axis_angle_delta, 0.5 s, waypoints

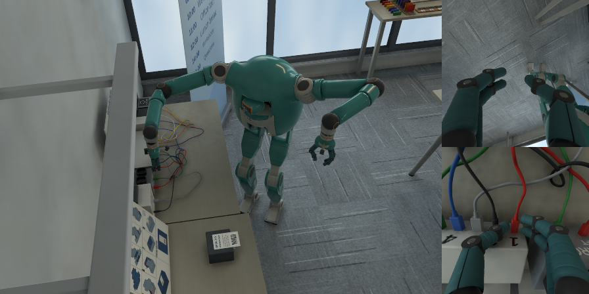R 549 -410 798, 5 -1 -100, 76 65 3, 18, tips 0 -18 146, 12 17 147, -12 17 147. L 361 405 986, 1 -5 -100, 1 -100 5, 30, tips 0 24 145, 12 -23 146, -12 -23 146. Base. Camera 1700 592 2312, -64 -34 -69, -42 90 -5

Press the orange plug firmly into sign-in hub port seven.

right position: -1.7 2.9 3.5; rotation: -0.59 0.81 -0.01 0.6; gripper: 1.9; thumb: 0.0 -0.1 0.0; index: 0.0 0.1 0.0; middle: 0.0 0.0 0.0
left position: 0.0 0.0 0.0; gripper: 3.0; thumb: 0.0 0.0 0.0; index: 0.0 0.0 0.0; middle: 0.0 -0.1 0.0
base: 0.0 0.0 0.0
